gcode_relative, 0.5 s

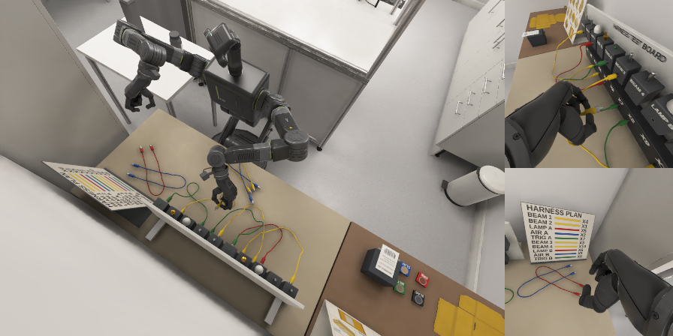R 471 -170 322, 16 22 -96, 82 -58 0, 13, tips 17 27 106, 17 66 108, 6 44 74, -10 40 66, -21 39 59. L 596 268 144, 51 -11 -85, -4 -99 11, 2, tips 17 -34 106, 19 -57 108, 7 -45 63, -10 -43 56, -22 -41 51. Base. Camera 819 459 1105, -42 -15 -89, -51 86 9

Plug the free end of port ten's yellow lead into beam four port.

T1 G91 G1 X0.4 Y0.0 Z-0.1 A0.0 B0.0 C0.0 S12.5
T2 G91 G1 X59.7 Y1.8 Z-2.7 A-0.4 B0.1 C1.4 S0.0
